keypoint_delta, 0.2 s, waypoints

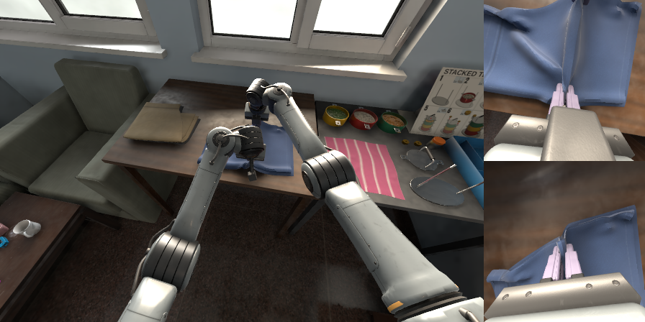R 66 536 594, 5 95 31, 99 0 -15, 11. L 36 536 407, 7 90 43, 99 0 -15, 8. Base. Head -18 54. Camera 1382, 0 81 59, 100 0 0

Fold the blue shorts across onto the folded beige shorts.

R500464499503501497494501498 L501465497494499502503499501 B500500500
